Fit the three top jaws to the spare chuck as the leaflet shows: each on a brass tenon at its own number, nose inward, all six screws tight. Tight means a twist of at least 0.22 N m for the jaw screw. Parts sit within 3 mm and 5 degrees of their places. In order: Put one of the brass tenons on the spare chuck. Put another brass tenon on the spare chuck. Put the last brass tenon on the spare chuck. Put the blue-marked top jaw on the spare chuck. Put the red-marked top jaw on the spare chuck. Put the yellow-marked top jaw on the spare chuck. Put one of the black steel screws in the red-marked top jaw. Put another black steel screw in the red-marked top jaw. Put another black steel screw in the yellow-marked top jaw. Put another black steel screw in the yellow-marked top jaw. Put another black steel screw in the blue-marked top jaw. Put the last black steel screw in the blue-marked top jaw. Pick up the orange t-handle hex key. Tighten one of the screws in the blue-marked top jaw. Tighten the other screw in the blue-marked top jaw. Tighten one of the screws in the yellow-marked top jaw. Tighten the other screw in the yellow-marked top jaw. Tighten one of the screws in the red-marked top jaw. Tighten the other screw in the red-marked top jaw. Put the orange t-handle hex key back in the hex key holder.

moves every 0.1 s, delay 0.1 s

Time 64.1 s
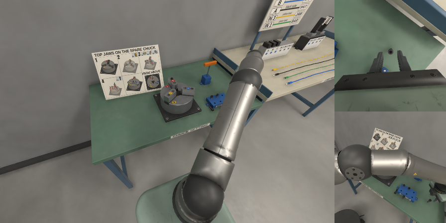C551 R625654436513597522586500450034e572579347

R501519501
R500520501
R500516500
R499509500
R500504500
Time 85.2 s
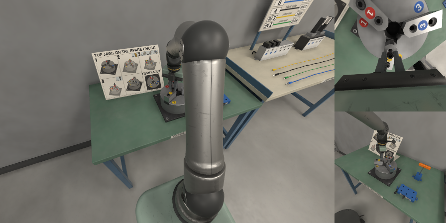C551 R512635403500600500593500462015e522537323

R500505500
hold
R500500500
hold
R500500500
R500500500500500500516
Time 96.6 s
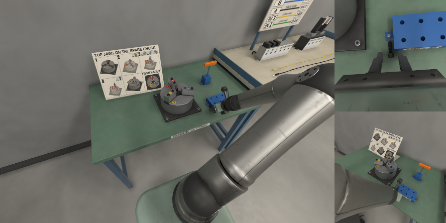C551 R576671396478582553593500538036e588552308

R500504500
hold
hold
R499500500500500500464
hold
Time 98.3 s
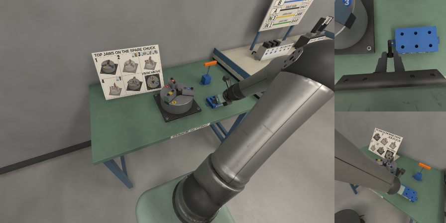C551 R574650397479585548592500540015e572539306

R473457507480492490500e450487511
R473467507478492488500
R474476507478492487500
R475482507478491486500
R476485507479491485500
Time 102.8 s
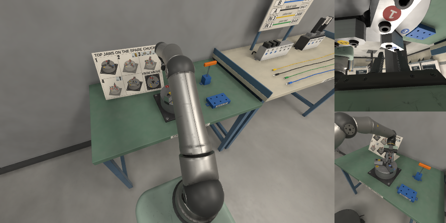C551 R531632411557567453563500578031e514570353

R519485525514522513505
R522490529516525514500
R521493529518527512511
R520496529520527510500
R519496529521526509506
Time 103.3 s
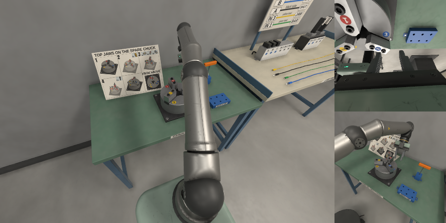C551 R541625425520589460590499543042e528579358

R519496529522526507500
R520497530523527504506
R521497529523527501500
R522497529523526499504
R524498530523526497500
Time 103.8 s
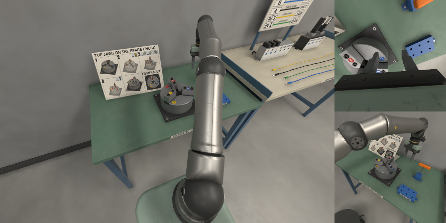C551 R552623441501600496600499493058e541573355

R525498530523527495500
R526498530523527492500
R528498530521526490500
R530500530520526488500
R531503529518526486500
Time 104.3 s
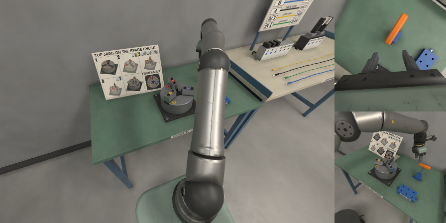C551 R567622458521592532583500445058e540564349

R529506527515523486500
R525508523512519487500
R515510514508511491500
R506508506504504495500
R502504502
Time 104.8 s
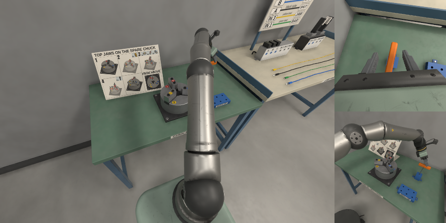C551 R579625469550577539561500420058e533576357

hold
hold
hold
R500506499499501500500
R500512497
R500517498
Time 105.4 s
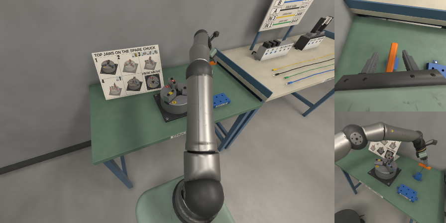C551 R579627469552577538560500420058e532578358

R500516499
R500514500
R500508501
R500503500
hold
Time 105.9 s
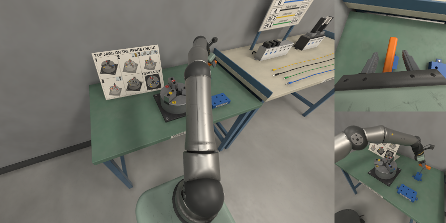C551 R579635468552577538560500420058e531579358

hold
R500500500500500500460
R500500500500500500460
R500500500500500500462
hold
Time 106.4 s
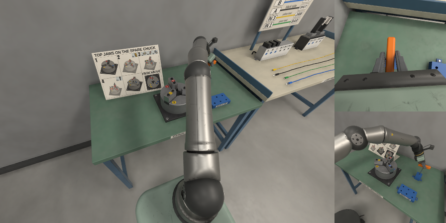C551 R579635468552577538560500420019e531579358

hold
hold
R500496500
R500492500
R500483500
R500477500
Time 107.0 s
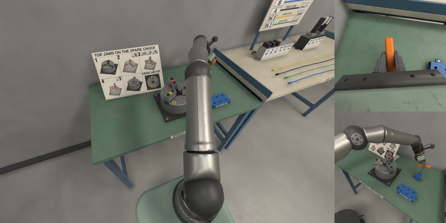C551 R579631468552577538560500420019e532578357

R500472500
R499471498
R493469489
R485466477500499500500
R476466464500498500500
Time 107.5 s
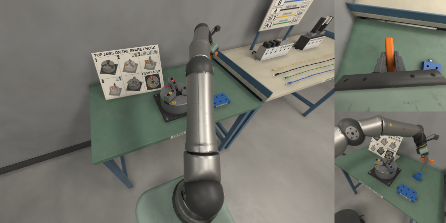C551 R577617465552577538560500420019e531573355

R471470455500497500500
R467473450500497500500
R467476448499497500500
R467479447499498500500
R466481447499498500500
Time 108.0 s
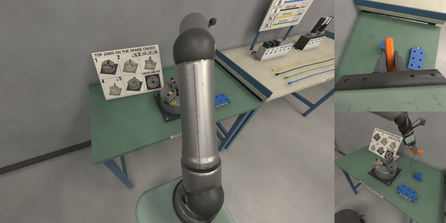C551 R560601439549576542565500424019e519542330

R465485447499497500500
R467490449500497500500
R473499458500498500500
R480506469499499500500
R489509484
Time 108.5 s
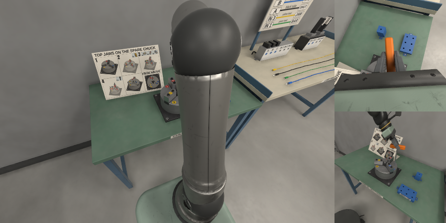C551 R544597413547576545569500427019e517527301

R496508495
R499505500
hold
hold
hold
R500500500
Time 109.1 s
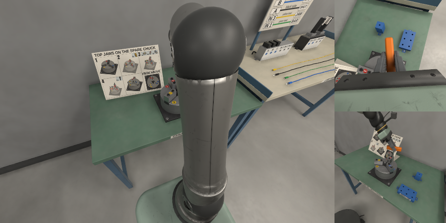C551 R542599410547577544569500427019e517526298

R500501500
R500503500
R500504500
R500504500
R500505501
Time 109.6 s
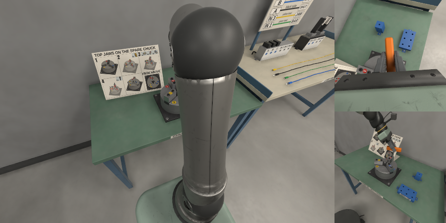C551 R542601410547577544569499427019e517526299

hold
R500501500
hold
hold
R500501501500500500540
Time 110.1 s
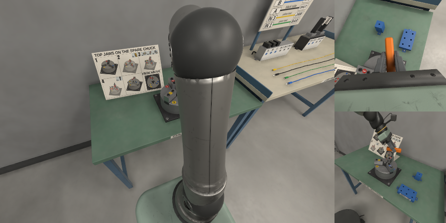C551 R542602410547577544569499427019e516526299

R500501501500500500540
R500501500500500500540
R501500499500500500540
R500500500500500500540
R500500500500500500540
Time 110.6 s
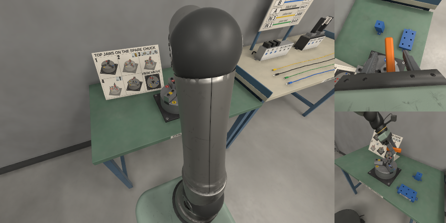C551 R542602410547577544569499427090e516527299

R500500500500500500520
hold
R501500500499500501500
R506500499495500506500
R512501497490500511500
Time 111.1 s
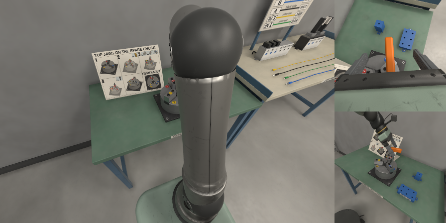C551 R542602410546578542569499427110e517527300

R516501496487500514500
R514500496487500514500
R514500496488500514500
R513500496488500513500
R508500497492500508500
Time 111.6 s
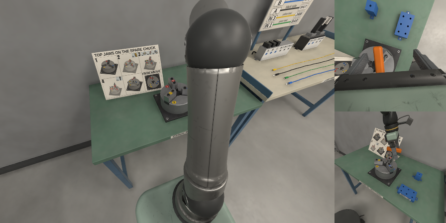C551 R550602408524595522569500427110e523528306

hold
hold
R500500500500500500500
R503500499
R516500491
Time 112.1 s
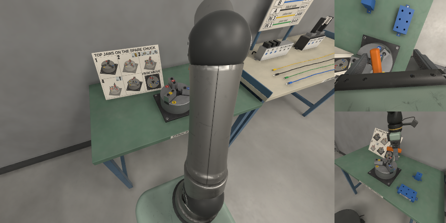C551 R551602407519597518569500427110e524530309

R527501480
R519500469
R502500464
R483500469
R470500480
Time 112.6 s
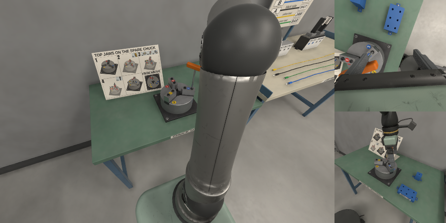C551 R557602394519597518569500427110e527525299

R464500500
R467500518
R482501532
R499501536
R519501530
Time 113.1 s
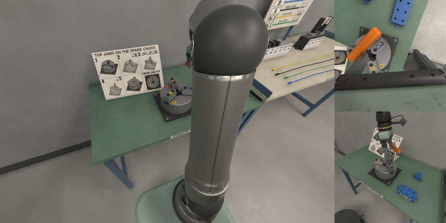C551 R544602402519597517569499427110e524527304

R532500518
R536500499
R531500481
R516499467
R499500463
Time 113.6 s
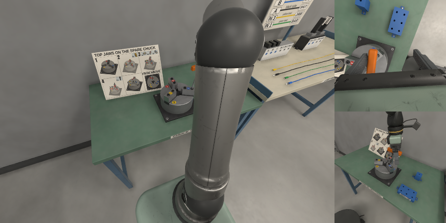C551 R559603401519597518569500427110e527528306

R480500471
R467500484
R464501504
R470501521
R486501533
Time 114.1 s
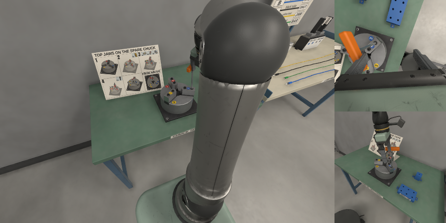C551 R544603395519597518568500427109e525525297

R503501536
R522501528
R534500514
R536499494
R529500478
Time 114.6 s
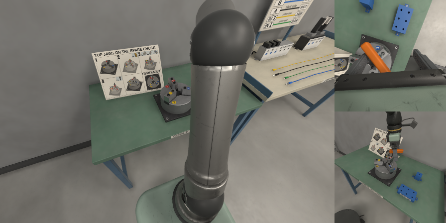C551 R554603406519597517569499427110e525529308

R512500466
R494500464
R476500473
R465500488
R466501508
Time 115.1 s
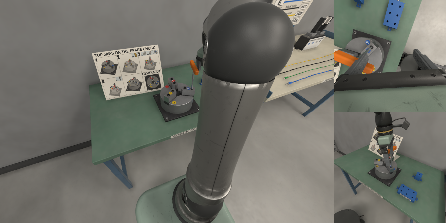C551 R550603391519597518569500427110e527524293

R473501525
R490501535
R507501536
R525500525
R536500510
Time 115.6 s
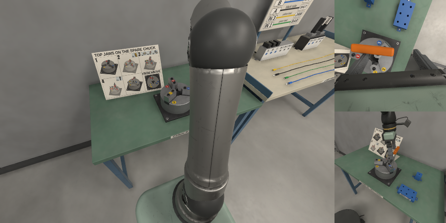C551 R547603405519597517569499427110e524528305

R535500490
R526500474
R507499465
R490500465
R473501476
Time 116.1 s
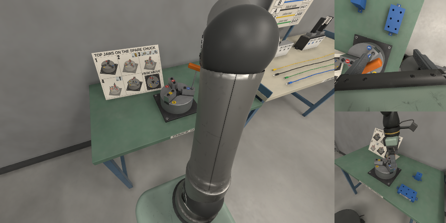C551 R558603395519597518569500427110e528526300

R464500492
R466501512
R476501528
R494501536
R512501534
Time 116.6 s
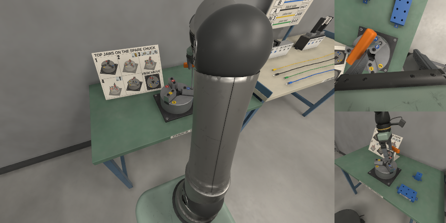C551 R543603399519597517569499427110e525525299

R529500521
R533500509501500500480
R511500505
R483500507500500500460
R469501509500500500465e495503505
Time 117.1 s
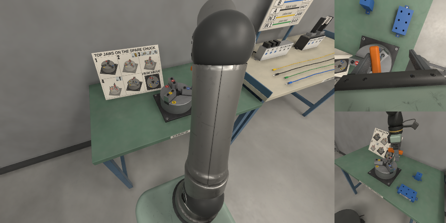C551 R552604407519597518569500427076e526529309

R471501509
R484500505
hold
R500500500
R500500500500500500460
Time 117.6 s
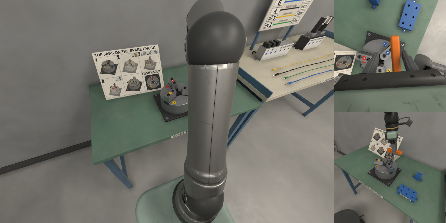C551 R542604410519597518569500427055e523530311

R499500500500500500460
R500500500500500500474
hold
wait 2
R500500499500507499500
R499500498501515499500
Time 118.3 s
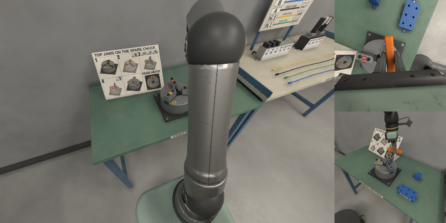C551 R542604410519597518569500427019e523530311

R499500498501518499500
R499500498501518499500
R499500498501519499500
R499500498501518499500
R500500499500512499500
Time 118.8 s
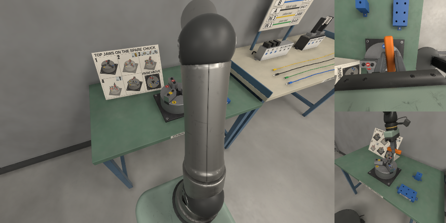C551 R541604409526596513543500410019e520532313

hold
hold
R501500500500496499500
R500499500500491499500
R500497500
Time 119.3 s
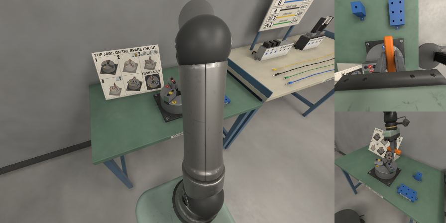C551 R541604409527596511537500407019e520532313

R500493500499496500500
R496489501499487500500
R492488502500475500500
R488491503500464500500
R486493503500456500500
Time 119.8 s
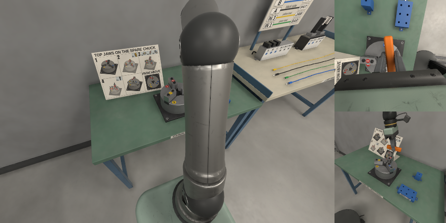C551 R540600410524596517559500420019e521530310

R486495503500453500500
R486497502500453500500
R486500502500457500500
R487502501500464501500
R492504501500478501500
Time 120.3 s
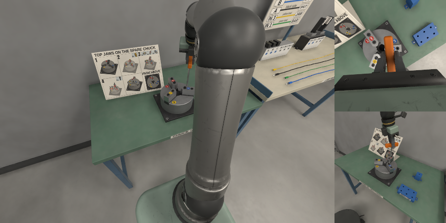C551 R532598411503596529600499492019e527527305

R497506500500491500500
R499504499
hold
hold
R500500500
R500501501
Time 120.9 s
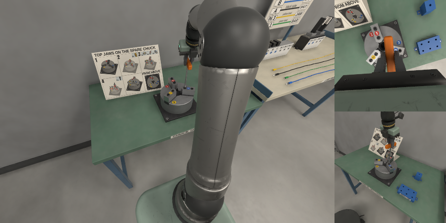C551 R530600411496596529599500513019e528528305

R500503501
R500504500
R500504499
R500504499
hold
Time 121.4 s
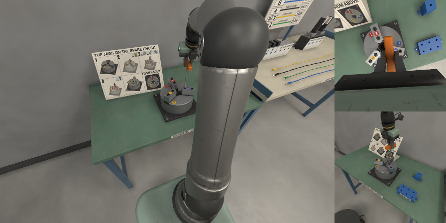C551 R530602411496595530599500512019e528528305

R500501500
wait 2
R500501499500500500540
R500501499500500500540
R500500500500500500540
R500500501500500500540
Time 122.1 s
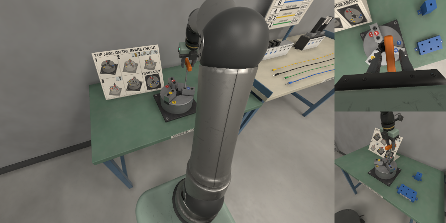C551 R530602411496595530599500512057e528528305

R500500500500500500540
R500500500500500500519
hold
hold
R508500507498500500500
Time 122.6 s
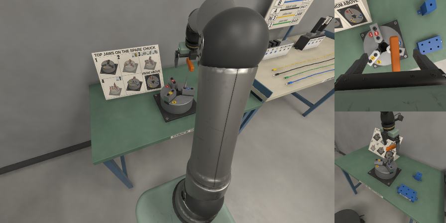C551 R530602411496595530599500512109e528528305

R523499521497500499500
R535500527497500500500
R538500522498500500500
R537500507
R534500489
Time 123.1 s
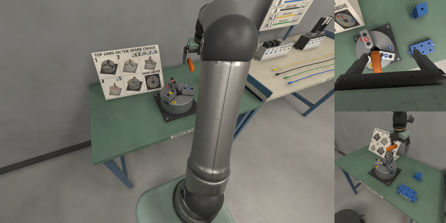C551 R544602421497597525599500513110e533534317

R524500473
R508500464
R488500466
R472500476
R464500494
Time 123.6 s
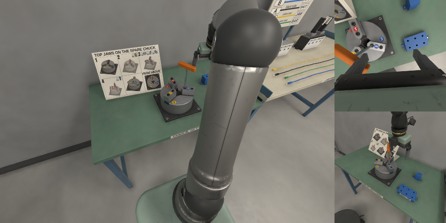C551 R550602408497597526599500512109e533528306

R465500514
R477501528
R495501536
R514501533
R530501522
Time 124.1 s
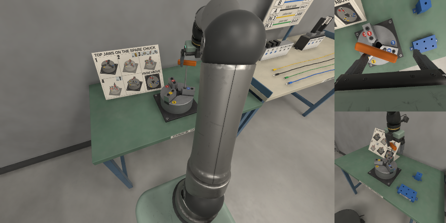C551 R538602417497597525599499513109e531532315

R535500504
R533499485
R521500470
R504500463
R484500468
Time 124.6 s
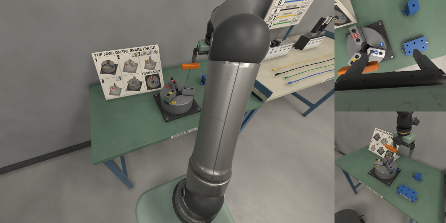C551 R552602414497597526599500513110e535531312

R469500481
R464500499
R468500517
R481501530
R499501537
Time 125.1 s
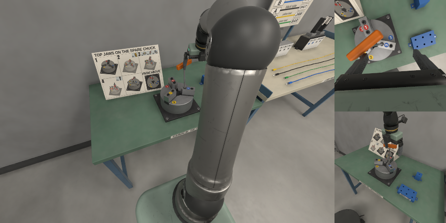C551 R538602409497597526599499512109e531528305

R518501531
R532500518
R536500499
R531500481
R517500469
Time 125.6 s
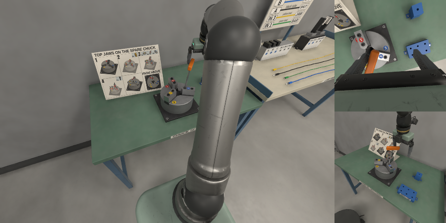C551 R550603419497597525599500513110e535532314

R499500464
R481500470
R467500483
R464500503
R469501521
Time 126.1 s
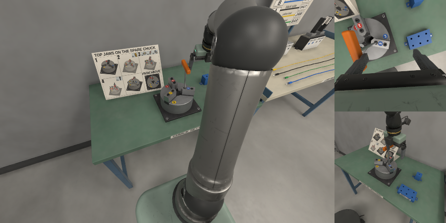C551 R545603405497596526599500512109e532527303

R485501532
R504501536
R522500529
R534500515
R535500495
